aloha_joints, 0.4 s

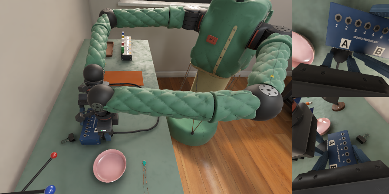R joints 88 49 -96 95 -96 32 5, 950 -190 845, 56 53 -64, 69 -73 0, 75. L joints 88 8 -91 64 -92 88 10, 932 -114 821, 0 0 -100, -73 -69 0, 39. Torso joints 527. Camera 1118 198 1377, -58 -42 -70, -64 77 6
[1.537, 0.143, -1.587, 1.121, -1.600, 1.529, 0.166, 0.35, 1.531, 0.855, -1.677, 1.653, -1.683, 0.560, 0.089, 0.68, 0.527]

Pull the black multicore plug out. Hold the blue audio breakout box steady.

[1.537, 0.157, -1.587, 1.138, -1.600, 1.527, 0.114, 0.26, 1.531, 0.855, -1.676, 1.649, -1.686, 0.561, 0.095, 0.59, 0.527]
